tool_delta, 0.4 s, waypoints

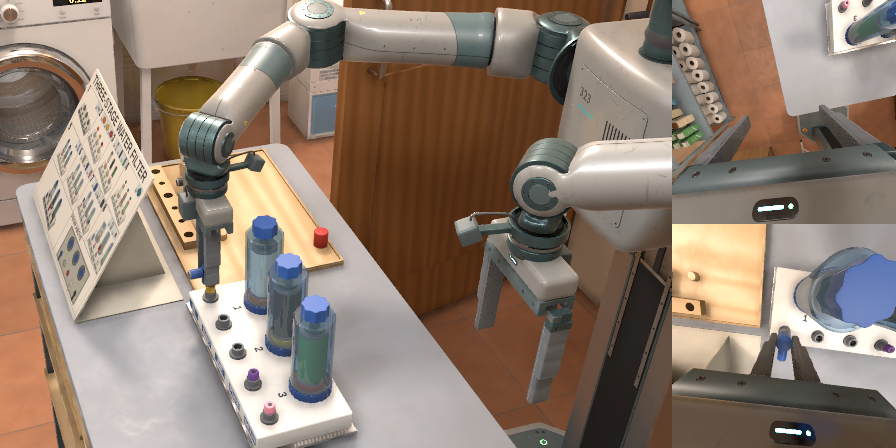R -155 1010 1307, 0 100 0, 38 0 -92, 27. L 265 804 901, 0 100 0, -34 0 94, 128. Base. Camera 1110, 3 57 82, 100 -6 0

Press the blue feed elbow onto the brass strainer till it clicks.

R500500522500500500473 L500501500500500500500 B500500500
